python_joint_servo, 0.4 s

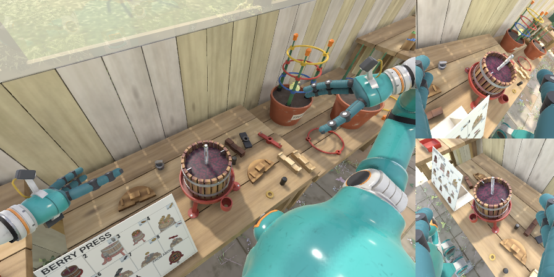R joints 47 91 52 129 130 -87 114, 279 -218 566, 52 66 -54, 78 -62 0, 126, tips 0 -75 146, 12 74 147, -12 74 147. L joints 27 85 30 100 -50 72 -97, 473 332 484, 47 -79 -39, -67 -61 42, 126, tips 0 75 145, 12 -74 147, -12 -74 147. Torso joints 427. Base. Camera 106 238 905, 55 -36 -75, -56 -83 -1
right.servo_j([0.827, 1.588, 0.903, 2.259, 2.268, -1.510, 1.981])
right.gripper.move(0.126)
right.move_thumb(0.000, -0.075, 0.146)
right.move_index(0.012, 0.074, 0.147)
right.move_middle(-0.012, 0.074, 0.147)
left.servo_j([0.479, 1.478, 0.528, 1.753, -0.865, 1.250, -1.699])
left.gripper.move(0.126)
left.move_thumb(0.000, 0.075, 0.145)
left.move_index(0.012, -0.074, 0.147)
left.move_middle(-0.012, -0.074, 0.147)
torso.move(0.427)
base.move(0.000, 0.000, 0.000)

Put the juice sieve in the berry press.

right.servo_j([0.828, 1.589, 0.903, 2.258, 2.269, -1.510, 1.981])
left.servo_j([0.576, 1.434, 0.390, 1.712, -0.906, 1.224, -1.679])
